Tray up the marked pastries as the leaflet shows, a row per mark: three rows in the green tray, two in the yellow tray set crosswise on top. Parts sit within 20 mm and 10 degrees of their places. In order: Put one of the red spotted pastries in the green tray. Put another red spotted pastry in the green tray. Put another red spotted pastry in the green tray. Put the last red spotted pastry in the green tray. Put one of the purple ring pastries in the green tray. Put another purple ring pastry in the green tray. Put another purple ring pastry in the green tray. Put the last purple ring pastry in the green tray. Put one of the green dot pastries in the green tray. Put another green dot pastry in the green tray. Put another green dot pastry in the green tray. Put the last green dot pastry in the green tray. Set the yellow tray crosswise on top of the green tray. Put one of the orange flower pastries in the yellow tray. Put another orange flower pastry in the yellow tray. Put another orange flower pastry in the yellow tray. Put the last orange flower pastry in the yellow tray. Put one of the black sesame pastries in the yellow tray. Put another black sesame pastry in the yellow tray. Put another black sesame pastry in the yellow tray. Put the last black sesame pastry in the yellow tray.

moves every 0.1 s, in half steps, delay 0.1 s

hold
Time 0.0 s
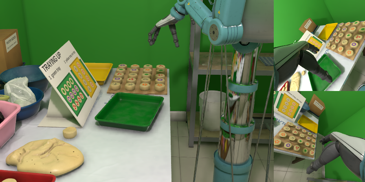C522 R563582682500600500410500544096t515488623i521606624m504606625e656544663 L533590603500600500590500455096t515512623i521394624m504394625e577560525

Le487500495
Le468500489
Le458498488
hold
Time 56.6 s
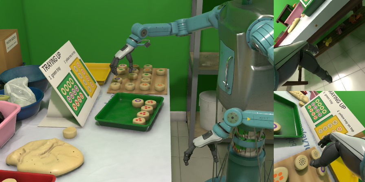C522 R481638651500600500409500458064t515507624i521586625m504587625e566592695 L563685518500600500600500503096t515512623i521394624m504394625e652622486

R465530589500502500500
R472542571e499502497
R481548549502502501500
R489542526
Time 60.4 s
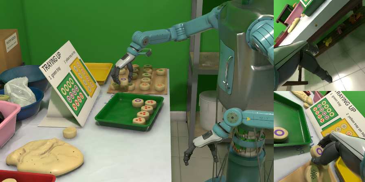C522 R486644624500600500410500456041t515518624i521574625m504575625e559600684 L563685518500600500600500503096t515512623i521394624m504394625e652622486

R529500398500496500500
R529500398
R527502397e470516439
R526504399500498500500
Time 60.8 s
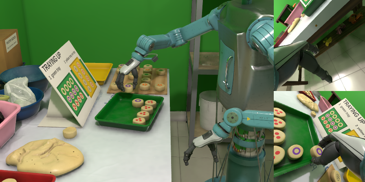C522 R492644602500600500411500455040t515518624i521573626m504574626e554604672 L563685518500600500600500503096t515512623i521394624m504394625e652622486

R524506413
R520510429500498500500
R514512452
R507512473
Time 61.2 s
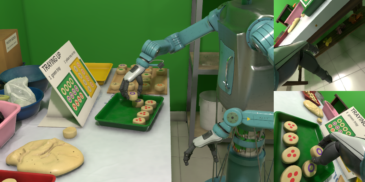C522 R497646584500600500411500454040t515518624i521573626m504574626e550607661 L563685518500600500600500503096t515512623i521394624m504394625e652622486

R504508489
hold
hold
R500532500
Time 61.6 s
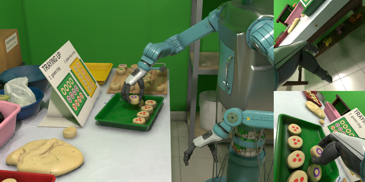C522 R498647582500600500411500454040t515518624i521573626m504573626e550608660 L563685518500600500600500503096t515512623i521394624m504394625e652622486

R501562498
R503558499
R502534501
R502516501
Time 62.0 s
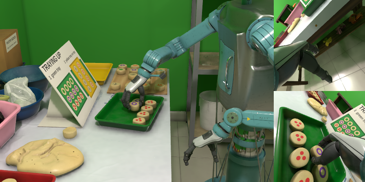C522 R498658582500600500411500454040t515518624i521573626m504573626e553612659 L563685518500600500600500503096t515512623i521394624m504394625e652622486

R500504500
hold
hold
Rt500504500i500497500m500499500
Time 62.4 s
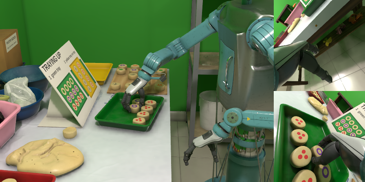C522 R498659582500600500411500454040t515518624i521573626m504573626e553612659 L563685518500600500600500503096t515512623i521394624m504394625e652622486

Rt499500500i500499500m500499500
Rt500499500i500501500m500501500
Rt500499500i500502500m500502500
Rt500498500i500503500m500503500
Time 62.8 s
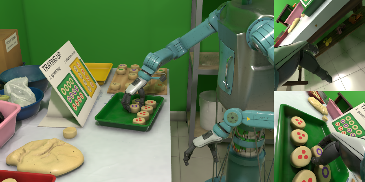C522 R498659582500600500411500454044t515516624i521575626m504575626e553612659 L563685518500600500600500503096t515512623i521394624m504394625e652622486

Rt500498500i500503500m500503500
Rt500492500i500509500m500508500
Rt500491500i500510500m500510500
Rt500493500
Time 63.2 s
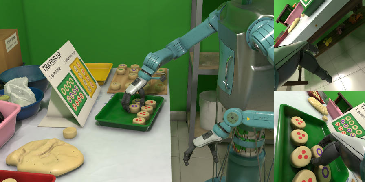C522 R498659582500600500411500454059t515510625i521583626m504583626e553612659 L563685518500600500600500503096t515512623i521394624m504394625e652622486

Rt500498500i500503499
hold
hold
R500488500m500500499
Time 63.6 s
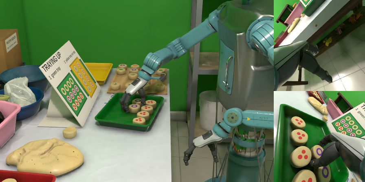C522 R498659582500600500411500454064t515507625i521586625m504587626e553612659 L563685518500600500600500503096t515512623i521394624m504394625e652622486

R500464500
R498436506500504500500e483474511
R499414516500514500500e480468514
R501416540500524500500e487470525
